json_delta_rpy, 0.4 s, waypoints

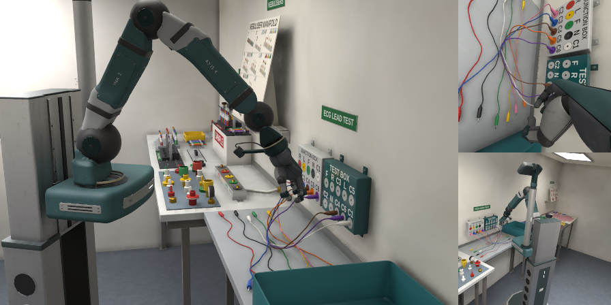R 567 46 192, 27 -52 -81, 48 80 -36, 11, tips 18 28 106, 18 65 108, 6 43 74. Base. Camera 652 -1091 575, -21 95 -22, 98 22 0

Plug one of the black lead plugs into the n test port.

{"arm": {"position": {"x": -20.5, "y": -39.5, "z": -23.6}, "rotation": {"roll": 9.9, "pitch": -4.1, "yaw": -18.1}, "thumb": {"thumb_x": 0.5, "thumb_y": -0.2, "thumb_z": -0.2}, "index": {"index_x": 0.0, "index_y": -0.4, "index_z": 0.0}, "middle": {"middle_x": -0.3, "middle_y": 0.0, "middle_z": -0.3}}}
